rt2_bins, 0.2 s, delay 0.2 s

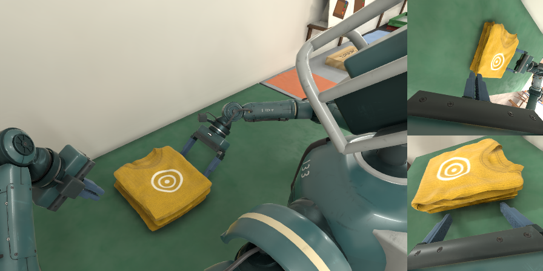R 487 29 26, 0 79 -61, 100 0 -1, 109. L 425 341 183, 7 -47 -88, 11 -87 48, 4. Base. Camera -24 410 638, 61 -50 -62, -65 -76 -1

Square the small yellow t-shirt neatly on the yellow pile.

0 128 135 128 128 128 128 1 128 128 128 128 128 128 239 128 128 128
